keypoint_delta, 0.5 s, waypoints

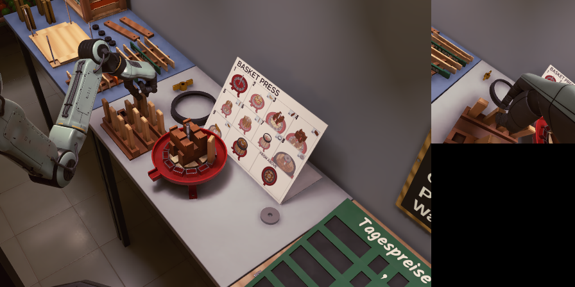R -234 980 1174, 3 100 2, 86 -4 51, 0, tips 19 41 148, 22 68 150, 8 52 85, -13 49 75. Base. Camera 1103, 0 72 70, 100 0 0

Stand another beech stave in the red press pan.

R501416500t501512496i502488496m500500493r500501495 B500500500
